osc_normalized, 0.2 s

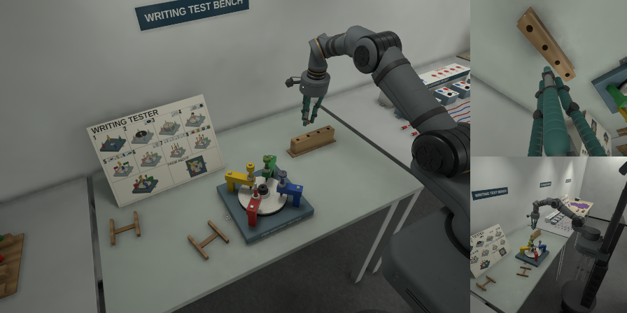R 729 -65 128, 9 0 -100, -100 -4 -9, 24. Base. Camera -19 559 786, 70 -28 -66, -43 -90 -7

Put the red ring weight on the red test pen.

[-0.158, 0.231, 0.098, 0.002, -0.007, 0.115, 0.70, 0.000, 0.000, 0.000]
